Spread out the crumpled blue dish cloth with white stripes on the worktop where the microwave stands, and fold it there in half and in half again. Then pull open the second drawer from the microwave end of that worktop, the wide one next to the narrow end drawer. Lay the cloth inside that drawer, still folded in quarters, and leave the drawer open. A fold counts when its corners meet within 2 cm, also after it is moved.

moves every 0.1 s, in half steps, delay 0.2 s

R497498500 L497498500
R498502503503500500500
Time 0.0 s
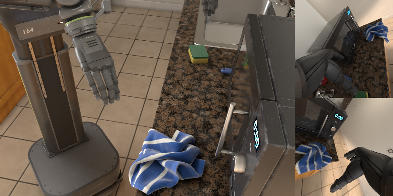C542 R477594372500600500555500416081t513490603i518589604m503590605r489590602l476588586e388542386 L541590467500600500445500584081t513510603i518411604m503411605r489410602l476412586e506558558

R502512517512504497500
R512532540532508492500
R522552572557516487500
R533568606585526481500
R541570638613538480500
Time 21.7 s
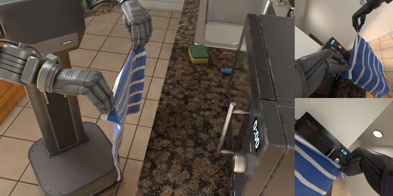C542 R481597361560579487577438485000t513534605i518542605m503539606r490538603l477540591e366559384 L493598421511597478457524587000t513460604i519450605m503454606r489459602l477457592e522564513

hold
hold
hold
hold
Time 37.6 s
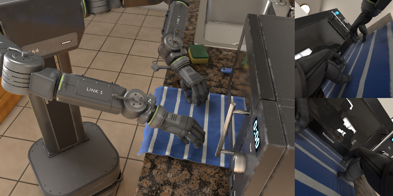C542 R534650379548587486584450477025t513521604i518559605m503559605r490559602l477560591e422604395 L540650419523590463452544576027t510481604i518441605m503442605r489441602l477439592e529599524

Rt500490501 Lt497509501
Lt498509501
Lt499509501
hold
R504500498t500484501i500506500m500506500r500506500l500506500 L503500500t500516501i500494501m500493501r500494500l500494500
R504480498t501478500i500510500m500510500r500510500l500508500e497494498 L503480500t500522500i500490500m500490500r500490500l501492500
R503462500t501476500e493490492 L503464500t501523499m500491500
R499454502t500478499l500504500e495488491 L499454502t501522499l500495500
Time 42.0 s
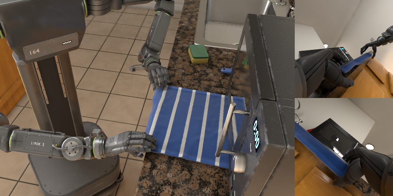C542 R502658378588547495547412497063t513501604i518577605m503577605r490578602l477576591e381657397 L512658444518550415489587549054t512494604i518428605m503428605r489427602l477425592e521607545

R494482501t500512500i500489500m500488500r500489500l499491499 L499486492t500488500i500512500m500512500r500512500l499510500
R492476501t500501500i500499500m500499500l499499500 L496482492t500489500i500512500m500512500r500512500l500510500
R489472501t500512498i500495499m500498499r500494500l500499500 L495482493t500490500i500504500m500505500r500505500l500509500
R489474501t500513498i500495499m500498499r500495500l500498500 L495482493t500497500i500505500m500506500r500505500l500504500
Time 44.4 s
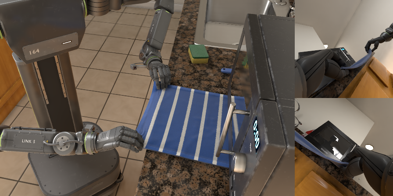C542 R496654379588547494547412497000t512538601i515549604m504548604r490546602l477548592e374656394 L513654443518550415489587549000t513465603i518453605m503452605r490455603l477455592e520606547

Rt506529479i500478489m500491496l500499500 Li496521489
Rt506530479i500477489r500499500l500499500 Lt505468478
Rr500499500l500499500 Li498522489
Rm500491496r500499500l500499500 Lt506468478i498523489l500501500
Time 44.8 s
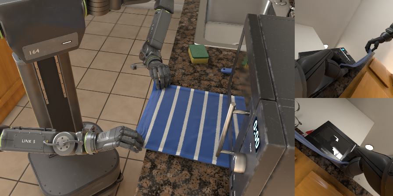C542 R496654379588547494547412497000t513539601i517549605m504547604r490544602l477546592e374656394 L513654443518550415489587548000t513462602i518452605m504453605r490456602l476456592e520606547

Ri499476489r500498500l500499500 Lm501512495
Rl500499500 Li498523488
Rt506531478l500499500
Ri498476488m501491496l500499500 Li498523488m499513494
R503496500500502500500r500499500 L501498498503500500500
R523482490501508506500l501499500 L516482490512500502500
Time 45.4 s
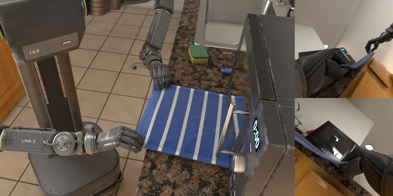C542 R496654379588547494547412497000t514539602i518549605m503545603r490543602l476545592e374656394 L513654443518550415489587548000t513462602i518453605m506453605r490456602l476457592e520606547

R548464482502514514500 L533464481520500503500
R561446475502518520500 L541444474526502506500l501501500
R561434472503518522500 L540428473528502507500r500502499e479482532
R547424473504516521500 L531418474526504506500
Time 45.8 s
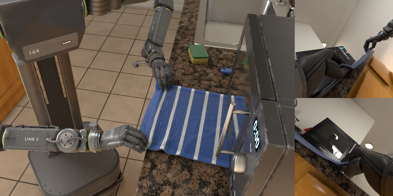C542 R500651377586551491550414495000t514539602i519549605m503544604r490542602l477544592e377654393 L516651441518555419489583554000t513462602i518453605m505453605r490461600l476457592e518606549

R533416478503514518500 L520410478525506504500
R515410481502510514500e521394445 L508402481522508505500t505470480i499522489m499511494
R500402484500506513500i497475488e505388445 L497394482520510503500t503476487i499518492m499509496r500499501
R485394483500502510500 L484386482519512505500t502483493i499514495m499507497r500498501
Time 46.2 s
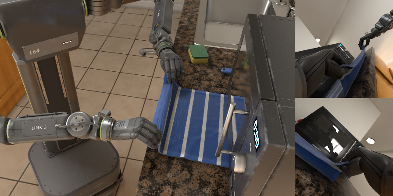C542 R508640373579560485559420489000t514539602i519549605m503544603r490542602l477544592e385641385 L522640437515567428487574566000t513462602i518453605m505453605r490462600l477458592e515603554

R473388479501502508500 L472380478517512504500t502486494i500512495m500506497e505424481
R465382477501500508500t505532478m501492496l500499500 L464374474514514501500i500513495
R459378475502500507500r500499500 L457370471512514502500t503481491i499516494m501508497
R453376475502500507500t505532477 L450370473507516501500t503477488i498518493m501509496
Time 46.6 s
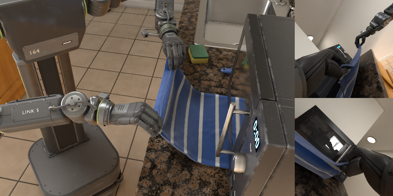C542 R506622370575564484563423487000t514539602i519548606m503544604r490542602l477543592e384620376 L520621434509576436489565575000t513462603i518452606m503453605r490460601l477458592e514590553

R445376479502500507500t505532477i497474487 L442370474504516501500t504474485i499520491m501510495r500501500
R433376488502500507500m500491495 L430372482502516501500t505470481i498522489m501511494l500501500
R424376496502500507500e432366502 L419374489500514500500t504467477i495524488m501511494r500502499
R419384505502500507500t505533477l500499500 L416382499497514500500t506466476i497525487r500502499
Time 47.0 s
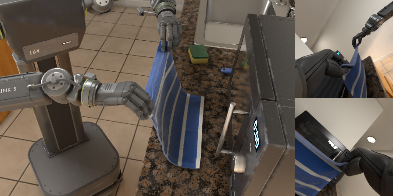C542 R500606366573567485566426487000t514539602i519548606m504544604r490541602l477543592e379605372 L514604431505579439494562579000t514462603i519452606m503456605r490460601l477458592e512575550

R421396509r500499500 L419396505497514500500
R440428508502500507500 L438428507499512502500t506466476i497526487l500501500
R462464506502500507500t505533476i497473486m502492496 L462464506502510501500
R488510503503498510500 L486510502504510501500t505467477
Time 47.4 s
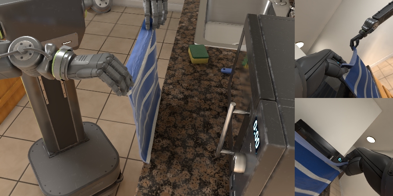C542 R488588366571569485568428486000t514540602i518549606m502543603r490540602l477542592e368586373 L501587430500579438500562579000t513461603i518452606m501458604r490463600l477459592e498554548

R503548500501500511500 L503546500506510499500t504473484i498522490m503507497r500499501
R514572498501500511500l500499500 L514572498507508501500t502480490i498518493m502505498r500498501
R520582498501500511500 L520582498508506499500t502484493i499515494m502504498
R522570497503500510500 L522570497508502499500
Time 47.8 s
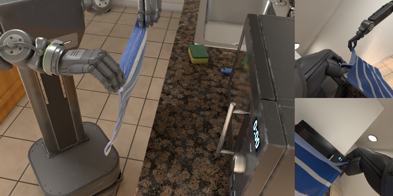C542 R486591366566573486572432485000t514540602i519549606m502543604r490540602l477542592e365582374 L499590430496580440505560580000t513461603i518452607m503457605r490462600l477460592e496550546

R527548496503500510500 L524550496507498498500i498516494
R535526495501500508500 L533528493506486499500r500499500
R545512492501500508500e557474509 L543514491503472500500
R556506491501500508500 L553506488503460500500
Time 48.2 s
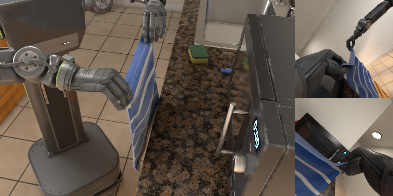C542 R490601365562577487575436485000t514540602i519549606m502543604r490540602l477541592e370585373 L503599429497583444504556582000t514462603i517452607m504457605r490461601l477460592e503556545

R563502489501500508500 L558502488500452500500t502482491i500517493m500505497e561580497
R567500487502500507500 L563500489500454500500t502478488i500519492m500507497e555572492
R565498486501500506500 L563500489498462499500t503474485i499522490m501508496e544556487
R561496487501500506500 L560498489498474499500t504471481i498524488m501509495r500501500
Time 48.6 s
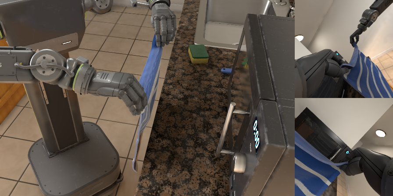C542 R499602364559580488579440484000t514540602i519549606m502543604r490540602l477541592e380580376 L513600427509583445486556582000t514462603i517452607m503457605r490460601l477460592e511565544

R556494488 L554498490t502475486i499521491m501507496
R549496490500502503500 L550498492t501483492i498516494m500505497r500499500
R546496491500502503500 L545498492r500499500
R543498491500502503500 L542498492t501482491i499517493
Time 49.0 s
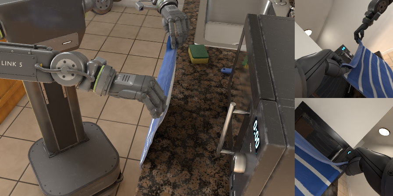C542 R508602362557582489580442484000t514540602i519549606m502542604r490540602l477541592e389577379 L521600426515583446477556580000t514461603i517452607m503458605r490461601l477460592e514569543

R539498493500500503500 L538498494t501483492i499517494r500499501
R528498494500500503500 L527498496
L514498498
hold
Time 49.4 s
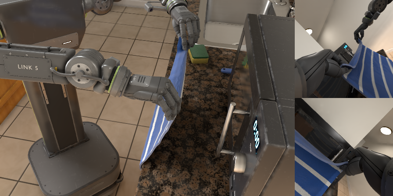C542 R515602361555583489581444484000t514540602i519549606m502542604r490540602l477541592e397579381 L528600424515583446477556580000t514462603i517452607m502458605r490459601l477460592e514567541

Lr500501500
hold
hold
hold
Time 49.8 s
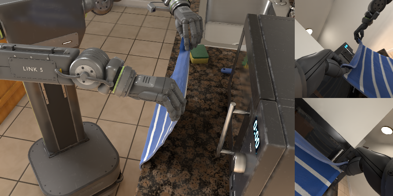C542 R517602360554583489581444484000t514540602i519549606m502542604r490540602l477541592e400581382 L530600424515583446477556579000t514463604i518452607m502458605r490460602l477460592e514567541

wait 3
R508500499498500496500 L511500499498500499500
R522504495497500490500 L524502496496500499500
R533508493497500488500 L536506493
R539514493497500488500 L539512493494498498500
R536522493497500488500 L539522493494498498500
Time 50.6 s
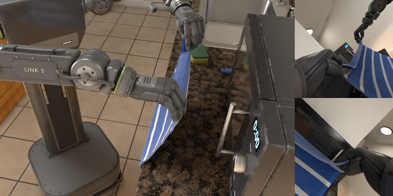C542 R519602360557582488580442484000t514540602i519549606m502542604r490540602l477541592e403583383 L532601424516582445477557579000t514463604i518452607m502458605r490460601l477460592e515568540

R533532493499502489500 L535532495493500497500
R531544494497502490500 L534542496
R528552494497500490500 L529552495494500498500
R524554496497500490500 L525554497494498498500
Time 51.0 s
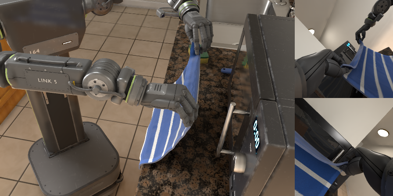C542 R525606358561578487576437485000t514540602i519549606m502542604r490540602l477541592e409590385 L538604422516580442478560577000t514462604i518452607m502458605r490460601l477460592e519576539

R518554497497500490500 L520554498494500498500
R513552500 L514550498494500498500
R508550499498502493500t505533476 L510548500493500497500
R504546501498500493500 L507548501
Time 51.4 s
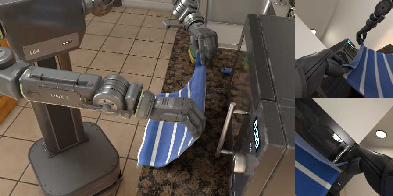C542 R530613357565575487574434485000t514540602i519549606m502542604r490540602l477541592e412596386 L542612421517578440478562575000t514462604i518452607m502458605r490460601l477460592e522585539

R502544501499500494500 L506544502494500498500
R499532502499500494500 L502532504496500499500
hold
hold
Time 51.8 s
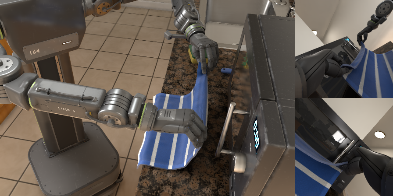C542 R531622357567573486571431486000t514540602i519549606m502543604r490540602l477541592e414605388 L545620421518576438479565573000t514462604i518452607m502458605r490460601l477460592e524595539

hold
hold
hold
hold
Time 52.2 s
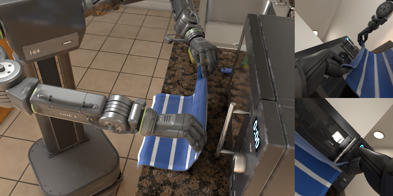C542 R532623357568572486570430486000t514540602i519549606m502543604r490540602l477541592e414606388 L545622421518575437479566572000t514462604i518452607m502458605r490460601l477460592e524596539

hold
hold
hold
L498496503
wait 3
R502474501502500501500 L502472501
R507450501500500503500 L507450501503500500500
R509442502 L510440500
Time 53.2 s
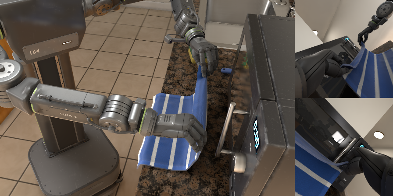C542 R532623357568572486570430486000t514540602i519549606m502543604r490540602l477541592e414606388 L545622421518575437479566572000t514462604i518452607m502458605r490460601l477460592e524596539

R506450502500500503500 L509450502
R502474501 L506472502
R499496502 L502496501
R496522502500500497500 L499520502498500499500
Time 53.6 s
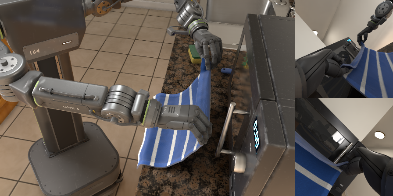C542 R534615357567573486572432486000t514540602i519549606m502543604r490540602l477541592e418603391 L546614421518576438479565573000t514462604i518452607m502458605r490460601l477460592e523589539

R493538502 L496536502496500499500
R493546502 L495546503
R492550504 L493550505496498499500
R489548504e494524498 L489548507496500499500
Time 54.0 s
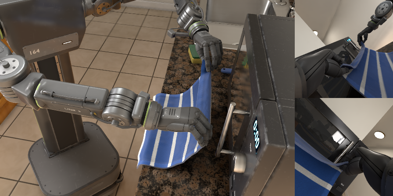C542 R534620356568572486571431486000t514540602i519549606m502543604r490540602l477541592e418606391 L547618420518575437479566572000t514462604i518452607m502458605r490460601l477460592e524594539

R483546505e486522492 L487548507496500499500
R479542504e480514487 L481544508496500499500
R475540506e477506481 L475542508496500499500
R470534512498500499500 L467540509
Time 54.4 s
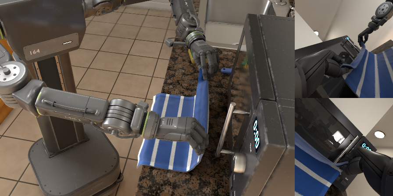C542 R532627357568572486571431486000t514540602i519549606m502543604r490540602l477541592e416610390 L545626421519574435479568571000t514462604i519452607m502458605r490460601l477460592e524599539

R462532516e470438473 L458536510497500498500
R450532514e467418474 L450532511497500498500
R443534511502500501500e468428477 L444530512
R439534505e468448479 L444528512
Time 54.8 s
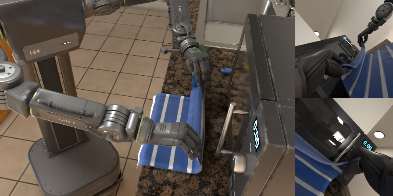C542 R529632358569571485570430487000t514540602i519549606m502543604r490540602l477541592e412607387 L541632422519573434479569570000t514462604i519452607m502458605r490460601l477460592e524601540

R444530506e465470480 L447526512
R448526507e462484480 L450526511
R451524510e462502477 L453524511
R456522511e458508479 L454522509
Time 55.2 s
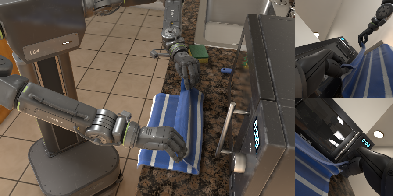C542 R520638359568572486570430486000t514540602i519549606m502543604r490540602l477541592e406596382 L532637424520572433480569569000t514462604i519452607m502458605r490460601l477460592e523603541

R458518510 L457518509
R468512508 L469512506
L481508505
hold
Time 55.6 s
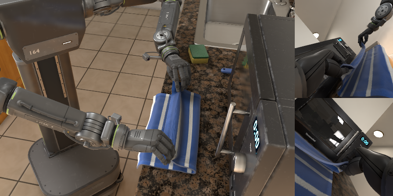C542 R514641360568572486571431486000t514540602i519549606m502543604r490540602l477541592e400596379 L526640425520572433480569569000t514462604i519452607m502458605r490460601l477460592e523603541

hold
hold
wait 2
R481506505 L479506507500504500500
R463516508 L461516510500506500500
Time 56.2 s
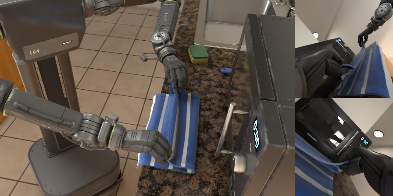C542 R513641361568572486571431486000t514540602i519549606m502543604r490540602l477541592e399596379 L525641425520572433480569569000t514462604i519452607m502458605r490460601l477460592e523603541

R450522511 L452524513500508500500e503496493
R448524510 L450526511498510499500e507492491
R454524509 L456524511500510500500e509492489
R463524508 L461522510500508500500e509492489
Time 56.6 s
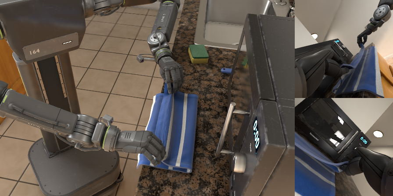C542 R508644362568572486571431486000t514540602i519549606m502543604r490540602l477541592e396595377 L520644426518572433482569570000t514462604i519452607m502458605r490460601l477460592e523603541

R468520508 L467520509500508500500e507492488
R471518508 L471518508500508500500e508490486
R475516506 L477516507e508488483
R479514504 L481512505500506500500e508488483
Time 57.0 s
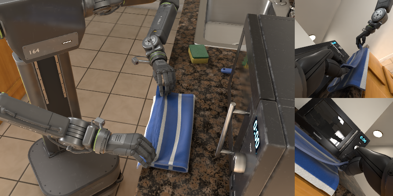C542 R502648363568572486571431486000t514540602i519549606m502543604r490540602l477541592e391596375 L514648428514572432485570570000t514462604i519452607m502458605r490460601l477460592e524602540

L488508503e506490487
R493504502 L493504502e505494491
Le502496494
hold
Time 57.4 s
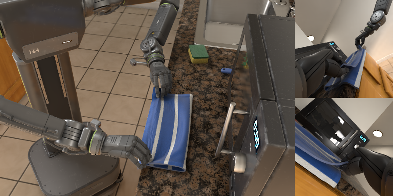C542 R500650363568572486571431486000t514540602i519549606m502543604r490540602l477541592e390597375 L512650428513572431487570570000t514462604i519452607m502458605r490460601l477460592e525601538

hold
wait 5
R499498502503500512500 L500498497514500501500
R500496500506500528500 L498496496527498504500e504464483
R502494501507500539500 L498494496538498507500
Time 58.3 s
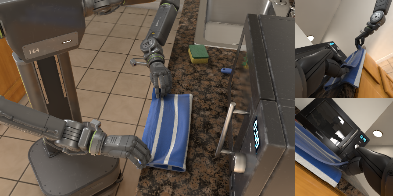C542 R500650363567573486572432486000t514540602i519549606m502543604r490540602l477541592e390596375 L512650428512573432487569572000t514462604i519452607m502458605r490460601l477460592e525600538

R502494501509500543500 L497494498542498508500
R502494501509500543500 L500494497545498508500t501480491i498518493m501505498r500501499
R500494500509502543500 L500496497545498508500t502476487i498520491m501506497
R501496498509502543500 L500496497543496507500t502472484i497522490m502508496r500502499
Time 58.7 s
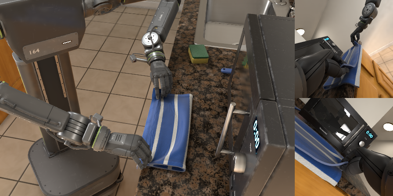C542 R500650364553584489583446484000t514540602i519549606m502542604r490540602l477541592e394588378 L512650427510584446484554582000t514463604i518452607m502458605r490460601l477460592e526594534

R501498498509502543500 L500498497543496507500t502473485r500501500
R503500500509500543500 L498500496542496508500t501481491i499517493m501505497r500499501
R503502500508500542500e548490533 L498504496542498508500t500482492i497516494
R503504500506500538500 L498504496538498507500m499506497r500499500
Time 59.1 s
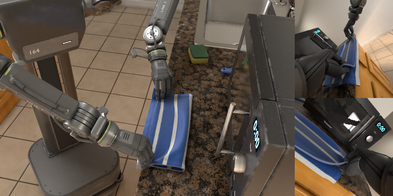C542 R500651364529595494594470481000t514540602i519549606m502542604r490540602l477541592e404577385 L512651428506595470481530593000t516462604i521453607m505457605r490461601l477460592e524569518

R500504500503502531500t505532477 L498504496531498507500m500505497
R496502499504502521500t502521487i498482492m501499498r499505501l498506501 L498502499520498503500t500492495i499509496m500499499r499494501l498495501
R493502502502500514500t499496499i499500498m500512501r499513501l498516501e507510501 L499502504513498503500t499509500i500495499m500487501r499486502l497487501
R492502501501500508500t498476502i498513499m501517501r499520500l500522500 L497502507509500502500t499522500i500485499m500483500r499478501l499478500e492490488
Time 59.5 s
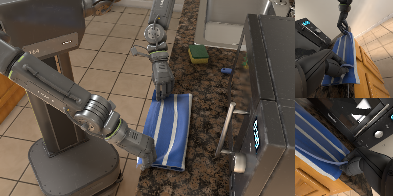C542 R500651364513599497597487480000t514541602i519549606m502542604r490540602l477541592e408576389 L512651427503599487479514597000t514462604i518452607m503457605r490460601l477460592e519558508

R490502503501500506500t498472503i498515499m501516502r500516500l501518499 L497502507507500501500t498524501i499484498r500484500l501480499e495496496
R490502503501500506500t499475502i498515499m501517501r501508499 L497502507507500501500i499486498m500483500e498500499
R490500503501500506500t500490500i499511499m501513500r501506499l501505499e497508495 L497500507t500507500i500490498m500486500r500495500l502494499e497498498
R490500503501500506500t500499500m501510500 L497500507504500501500t500501500m500489500e497496498
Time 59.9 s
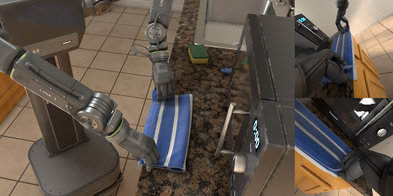C542 R499651364508600498598492480028t513519604i518561605m503559605r489559603l476563592e409577389 L512651428502600492479508597028t513482604i518439605m503442604r489440602l476438592e516555505

R489500501502500507500 L495500509506500502500i500497500e497494495
R488500503502500507500i500500501 L495500509507500501500t500496500i500498501m500495501r500501500l500501500e493492492
R488500503502500507500i500498501m500500501r500501500e495508493 L495500509507500501500t501490499i500504501m500502501r500501500e493490492
R488500503502500507500i500496501m500498501e495510493 L495500509507500501500t501481496i500511500m500506500e492492491
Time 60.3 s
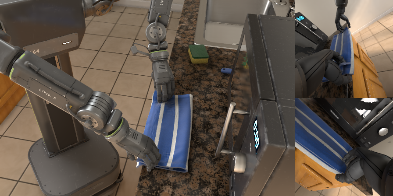C542 R498651364504600499598496480043t513515605i517570604m504570605r490564602l477566592e408577388 L511651430501600495479505598042t513484604i518430604m503430604r489436602l477434592e515554505

R489500501501500506500i500495500m500497501e493510492 L495500509506500502500t500503501i500505501m500504501r500499500l500499500e493492492
R490502503501500506500i500494500m500496501e495510493 L495502509506500502500t499505501i500500501r500499500e495494493
R493502502i500494500m500496500e498512493 Lt500497500i500504500m500502500r500502500l500503500e498498496
Re498514493 L501502506t501483495i500509498m500504499l500503500
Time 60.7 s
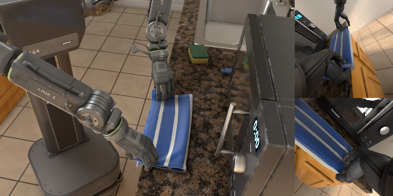C542 R497651364502600499598498480040t513515605i518568605m504568605r490564602l477566592e408577388 L511651431500600498479502598029t513476604i518435605m503434605r489437602l477435592e514553504

R499502502i500496500m499498500 L503502502t500507500i500502499m500503500r500499500l500499500e504506501
R503502500m499498500 L506502502e506506502
R507502498e504522495 L510502500i500497501e507508501
R511502499e507528495 L511502499m500500501e506506499
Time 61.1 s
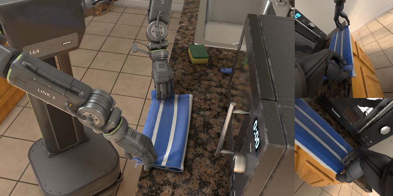C542 R496651365500600499598500480036t513515605i518563605m503563605r490564602l477566592e407579387 L511651432500600499479501598029t513479603i518438604m503436605r489437602l477435592e514553505

R514502496 L515502497i499498501e505506497
Rm500501501 Le504504495
Rm500502501
Ri499502500
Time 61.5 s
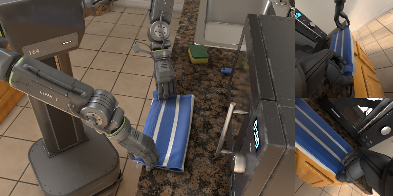C542 R498651364500600500598500480034t513515605i518561605m503562605r490564602l477566592e408582386 L513651431500600499479501598036t513485604i518437605m503436605r489436602l477434592e515553505

Rm500503500
Ri500503500
Rm501503500
Ri500503500
Rm500503501
L500502500
R499494502 L500496500e497498498
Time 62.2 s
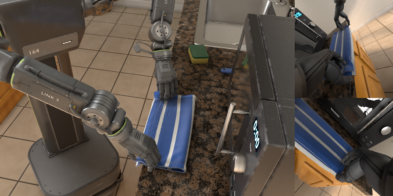C542 R499651364500600499598500480036t513515605i518564605m504564605r490564602l477566592e408582386 L514651431500600499479501598036t513485604i517437605m503436605r489436602l477434592e515553505

R500486500i500501501 L500488500i500498500e493492499
R500478500m500501500e495502496 L499480502e486484502
R499472502t500497500i500503501m500504500r500503500l500503500e492502494 L499472502i500498500r500499500l500499500e482478501
R495470503t500493500i500507500m500506500r500507500l500505500e488500493 L496466502m500499500e476472498
R492470507500500497500i500505500m500505500e486496492 L496462502i500501500e470468499
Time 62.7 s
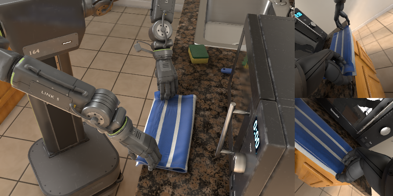C542 R499650364500600500598500480038t513515605i518565606m503565606r490564602l477566592e408581386 L514650431500600499479501598037t513485604i517435605m503436606r489436602l477434592e514552506

R490472512497500490500e479486491 L496460502498502499500i500501500e467466499
R488472521497500485500l500502500e469476491 L497456500498504499500e462464500
R483472530495500478500l500502500e459464490 L497450500496506499500e461462504
R478472537492500471500e457452496 L499448502496508499500e464468513
